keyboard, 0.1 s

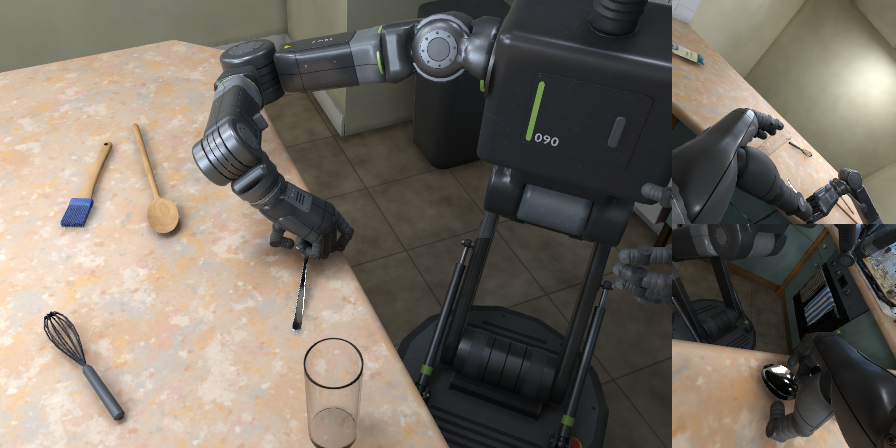R -34 771 709, 0 100 0, 99 0 -11, 32, tips 16 14 108, 16 79 109, 6 44 74, -10 41 66, -21 39 60. L 316 499 495, -87 14 47, 48 2 88, 96, tips 15 12 123, 21 -106 124, 4 -106 125, -13 -107 122, -28 -104 102. Camera 773, 0 71 70, 100 -1 0

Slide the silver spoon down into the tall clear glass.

R> x2 thumb 0 4 -1 index 0 -2 -1
